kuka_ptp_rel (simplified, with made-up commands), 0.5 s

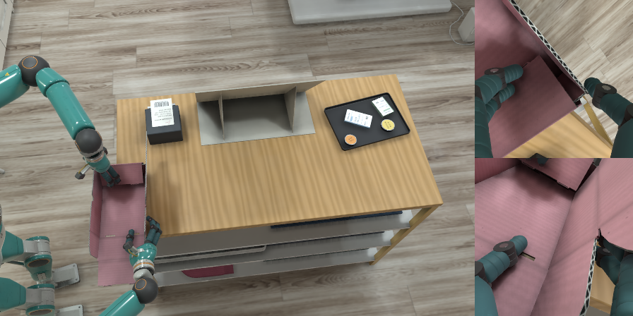R joints 54 47 -35 78 123 -59 -16, 541 -80 850, 5 93 -36, 90 12 42, 59, tips 0 -38 145, 12 38 147, -12 38 146. L joints 96 54 -75 104 91 -89 18, 453 130 876, -8 6 -99, -60 80 10, 71, tips 0 42 145, 12 -41 147, -12 -52 146. Torso joints 438. Base. Camera 697 -610 2203, 14 45 -88, 96 -27 1

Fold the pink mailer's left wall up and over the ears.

R: GRIP(73.2)
L: PTP_REL {A1 0.12, A2 -0.94, A3 0.26, A4 -0.69, A5 1.00, A6 -0.75, A7 8.65}
L: GRIP(56.0)
L: SET_index({index_x 0.0, index_y -0.4, index_z -1.1})
L: SET_middle({middle_x 0.0, middle_y 3.7, middle_z -0.2})
